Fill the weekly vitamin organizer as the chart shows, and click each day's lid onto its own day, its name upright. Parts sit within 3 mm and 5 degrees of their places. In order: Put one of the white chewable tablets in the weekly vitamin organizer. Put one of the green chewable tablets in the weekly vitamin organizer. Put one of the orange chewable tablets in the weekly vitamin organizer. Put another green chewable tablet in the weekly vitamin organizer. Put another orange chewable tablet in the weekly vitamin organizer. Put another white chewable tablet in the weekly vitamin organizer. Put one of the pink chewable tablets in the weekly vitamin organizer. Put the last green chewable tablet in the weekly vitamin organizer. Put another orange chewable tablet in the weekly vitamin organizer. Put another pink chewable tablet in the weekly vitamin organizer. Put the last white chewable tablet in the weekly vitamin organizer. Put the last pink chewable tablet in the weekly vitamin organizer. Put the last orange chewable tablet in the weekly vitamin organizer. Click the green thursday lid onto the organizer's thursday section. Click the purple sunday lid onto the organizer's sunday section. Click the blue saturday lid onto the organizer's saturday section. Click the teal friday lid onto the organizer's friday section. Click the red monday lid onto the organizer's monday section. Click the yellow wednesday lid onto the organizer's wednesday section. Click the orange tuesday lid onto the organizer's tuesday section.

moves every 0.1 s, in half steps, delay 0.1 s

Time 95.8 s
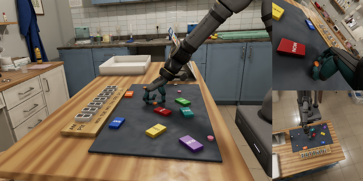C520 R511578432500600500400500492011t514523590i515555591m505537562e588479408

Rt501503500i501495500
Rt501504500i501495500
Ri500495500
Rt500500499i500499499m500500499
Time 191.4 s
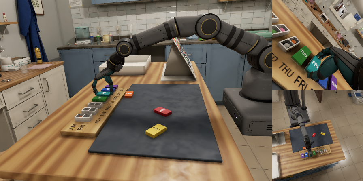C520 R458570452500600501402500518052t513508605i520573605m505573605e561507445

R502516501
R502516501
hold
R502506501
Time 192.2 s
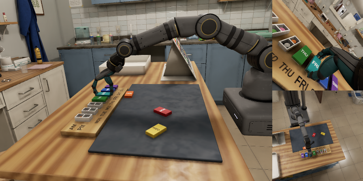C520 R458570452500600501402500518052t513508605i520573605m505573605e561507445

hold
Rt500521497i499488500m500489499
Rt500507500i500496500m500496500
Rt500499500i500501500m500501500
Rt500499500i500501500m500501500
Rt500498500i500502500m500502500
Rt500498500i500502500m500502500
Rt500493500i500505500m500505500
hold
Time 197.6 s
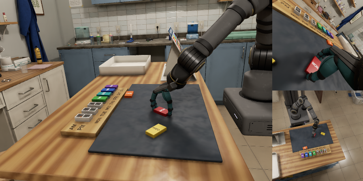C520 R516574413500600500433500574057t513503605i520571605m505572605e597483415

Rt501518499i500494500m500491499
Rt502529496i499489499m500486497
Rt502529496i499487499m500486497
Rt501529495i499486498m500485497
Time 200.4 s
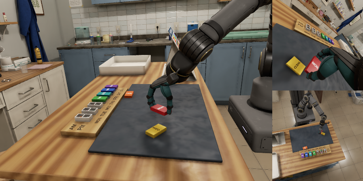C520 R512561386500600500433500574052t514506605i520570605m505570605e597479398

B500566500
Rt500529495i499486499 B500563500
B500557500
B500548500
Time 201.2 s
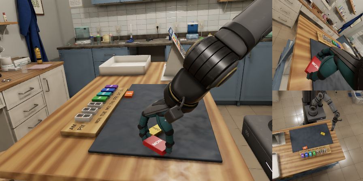C520 R506561345500600500433500574052t513506605i520570606m505570605e591479354

hold
hold
hold
hold
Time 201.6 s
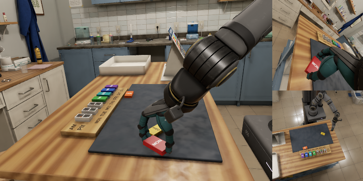C520 R506561345500600500433500574052t513506605i520570606m505570605e591479354

hold
R485502517500496500500
R466506535500492500500
R438506562500484500500
R417506585500474500500
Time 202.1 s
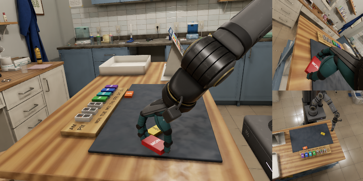C520 R504561347500600500432500573052t513506605i520570606m505570605e590479354

R399502603500468500500
R386500617499462502500
R379498623499460502500
R377498628499458502500
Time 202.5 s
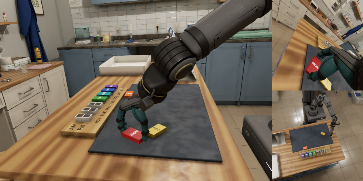C520 R488562363501600500420501560052t513506605i520570606m505570605e579482357

R377498628499458502500
R376498630501458503500t503529495
R376498630499458502500
R377500628498458504500
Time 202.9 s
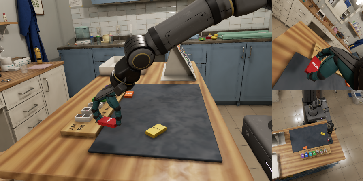C520 R472562379501600500410501544052t513506605i520570606m505570605e569487365

R386502619498462504500
R400506606498466504500
R427516581498476504500
R453524555
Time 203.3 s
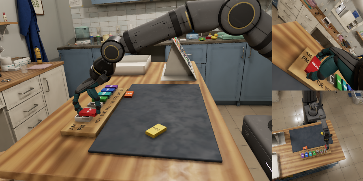C520 R452563398501600501403501523052t514506605i520571606m505570605e553504384

R474522532
hold
hold
hold
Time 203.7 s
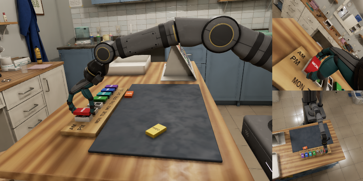C520 R448566404500600500402500519052t514506605i520571606m505570605e551510387

Rt500529495
hold
hold
hold
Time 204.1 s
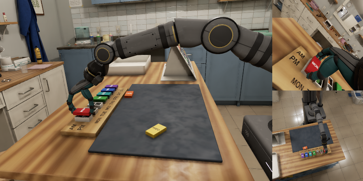C520 R448566404500600500402500519052t513506605i520571606m505570605e551510387

R500498500
R501498498
hold
hold
hold
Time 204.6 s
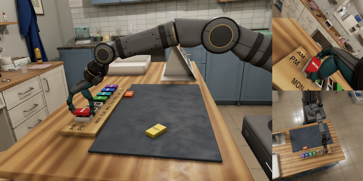C520 R448566404500600500402500519052t513506605i520571606m505571605e551510387

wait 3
R501506498
R501510498502502501500
R501514498
R501514498
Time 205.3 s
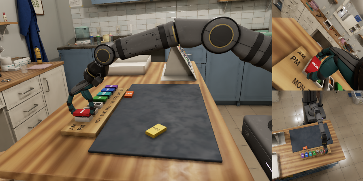C520 R448568403500600501402500520052t513506605i520571606m505571605e551510386

R500512500
R500514500
R500514500
R500514500
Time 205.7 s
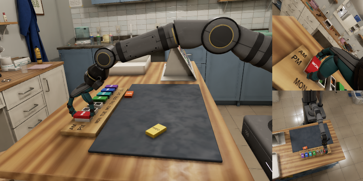C520 R448569403500600501402499520052t513506605i520571606m505571605e550510386

R500514500
R500516500
R500516500
hold
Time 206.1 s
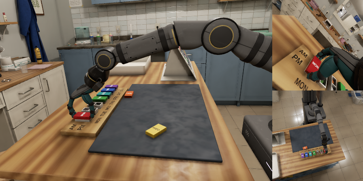C520 R448570403499600501402499520052t513506605i520570606m505570605e550510386

R500506500t503529495
R502496501
R502494501
hold
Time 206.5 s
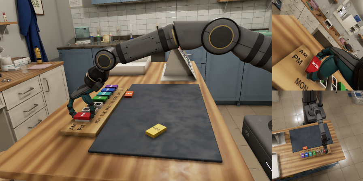C520 R448570403499600501402499520052t513506605i520570606m505570605e550510386

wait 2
Rt501515499i499493500m500492499
Rt500499500i500499500m500499500
Ri500501500m500501500
Rt500498500i500501500m500501500
Rt500499500i500502500m500502500
Rt500498500i500503500m500502500
R499498502t500497500i500505500m500505500
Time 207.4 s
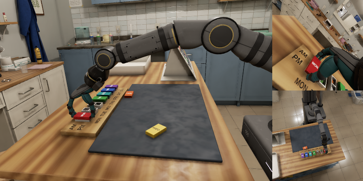C520 R448570403500600501402499520058t513503604i520573606m506573606e550510386

Rt500498500i500503500m500504500
hold
hold
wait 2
R508478497500502500500t500494500i500507500m500506500
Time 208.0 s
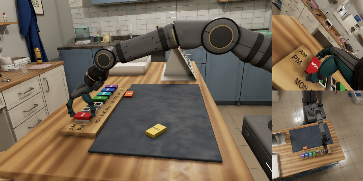C520 R448570403500600501402499520064t513501604i520577606m506578606e550510386

R516460494500508500500
R535452487500526500500
R550460481500546500500
R566474477498566499500
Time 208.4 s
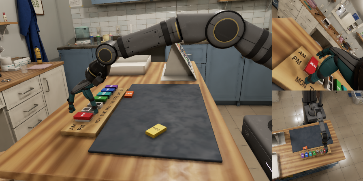C520 R451565402500600501404499526076t513495604i520584606m506583606e552506385

R573484476500576500500
R576490478500582500500
R578492479500584500500
R579494477500586500500
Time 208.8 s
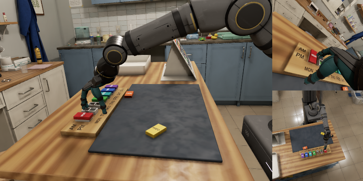C520 R463563397500600500424500565076t513495604i520584606m506583606e559495369

R579496477500586500500
R578498474503586499500
R578498474503584499500
R578498474503584499500
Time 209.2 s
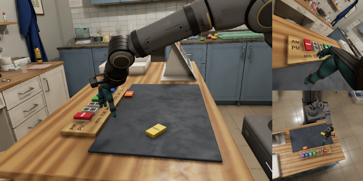C520 R473562394500600499454500589076t513495604i520584606m506583606e562494361

R578498474501584498500
R578500474501584498500
R579500472501584498500
R579500472501584498500
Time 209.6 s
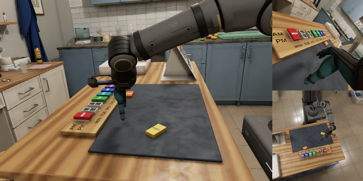C520 R485562390499600500496500600076t513495604i520584606m506583606e564495354

R579500472501586498500
R580502475501586498500
R578504474499584497500
R575512475499580497500
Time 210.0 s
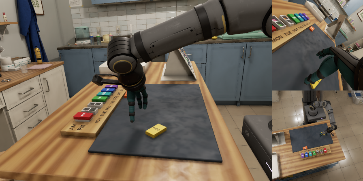C520 R497562386499600500540500592076t513495604i520584606m506583606e565496351

R568522476499570497500
R553534480499552497500
R539542487499532497500
R523534493
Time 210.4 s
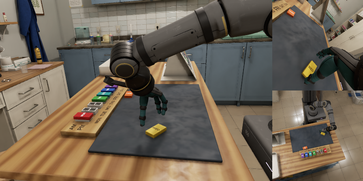C520 R507566382500600500569500572076t513495604i520584606m506583606e565496350

hold
R504508500500502500500
hold
hold
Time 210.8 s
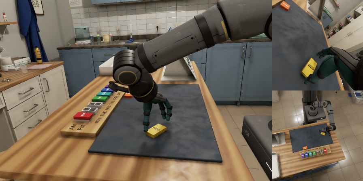C520 R509569382500600500572500569076t513495604i520584606m506583606e565497349

hold
R499512502500502500500t500505500i500496500m500496500
R497524501
R497530501t500505500m500496500
R497528501t500504500i500497500m500496500
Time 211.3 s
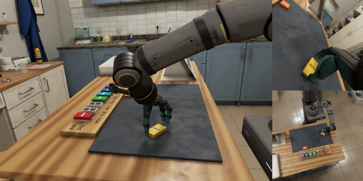C520 R509572382500600500573500569068t513500605i520580606m506580606e564498349

Rt500505500i500497500m500496500
R499510502i500497500m500495500
Rt500504500i500497500m500495500
Rt500504500i500497500m500495500
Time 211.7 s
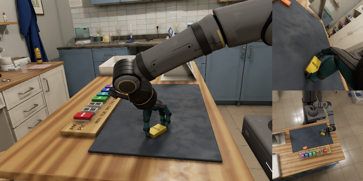C520 R508574382500600500573500569060t513504605i520577606m506575606e563499349

Rt500504500i500497500m500495500
Rt500499500i500497500m500500499
Ri500497500
Ri500497500m500501500
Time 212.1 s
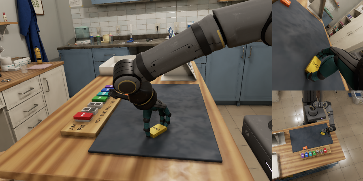C520 R508574382500600500573500569057t513504605i520574606m506573605e563499349

Ri500497500
Rt500507500i500499500m500497500
Rt501518499i499495500m500491499
Rt501528496i499489499m500487497
Rt502528496i499487499m499487498
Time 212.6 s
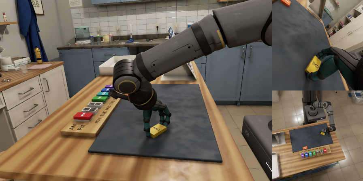C520 R508574382500600500573500569054t513506605i520573606m506573605e563499349

Rt501528495i499485498m499485497
Rm499485497
hold
R499496502
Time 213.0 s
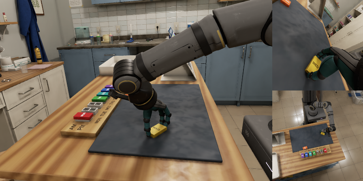C520 R508574382500600500573500569052t513507605i520572605m505572605e563499349

R498476504
R493454506500498500500
R478440519500482500500
R462438531500464500500
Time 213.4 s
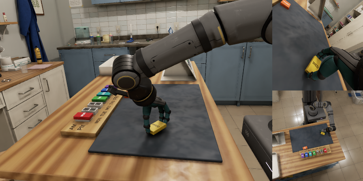C520 R508571382500600500572500569052t513507605i520572605m505572605e563498349

R449450545500444500500
R441464552500432500500
R437478555500426500500
R435488556500424500500
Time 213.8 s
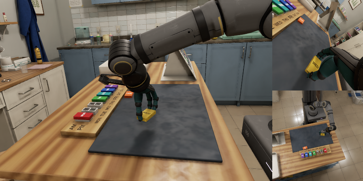C520 R500563388500600500551500586052t513507605i520572605m505572605e564496351

R433494555500422500500
R433498555502422501500
R433498555501420503500
R435500556501420503500
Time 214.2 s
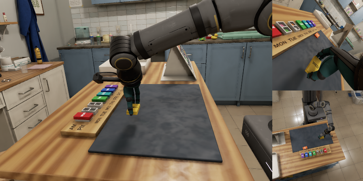C520 R490562396501600500513500599052t513507605i520572605m505572605e564495355

R435500556499420502500
R435500556499422502500
R435498556499422502500
R435500556499422502500
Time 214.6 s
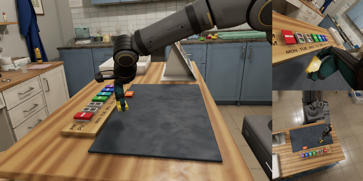C520 R480562405501600500472501596052t513507605i520572605m505572605e563493360

R435500556499420502500
R433500555499420502500
R432498557501422503500
R434498558501422503500
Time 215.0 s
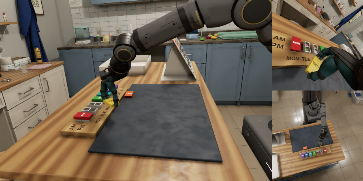C520 R470563413502600500435501576052t513507605i520572605m505572605e561493370

R434500558501422503500
R434500558498422504500
R438504553498428504500
R446508550498436504500
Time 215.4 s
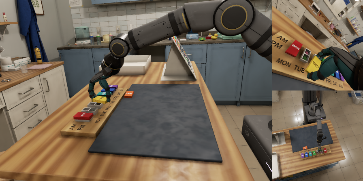C520 R460563421502600501410501544052t513507605i520572605m505572605e558498385

R457518542498454504500
R470528532498472504500
R482526520497486503500
hold
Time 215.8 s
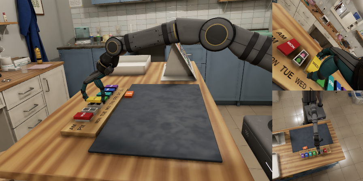C520 R454566427501600501402501521052t513507605i520572605m505572605e553510397

hold
hold
hold
hold
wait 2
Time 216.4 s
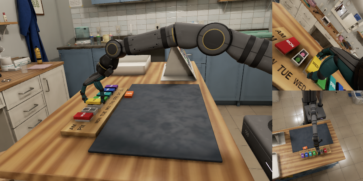C520 R453567427500600499402500519052t513507605i520572605m505572605e552514399

hold
R500502500503500499500
R500504500
R500508500
R502510501
R502512501
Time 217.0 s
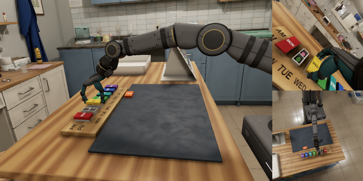C520 R453568427500600501402500519052t513507605i520572605m505572605e552514398

R502512501
R500514500
R500514500
R500514500
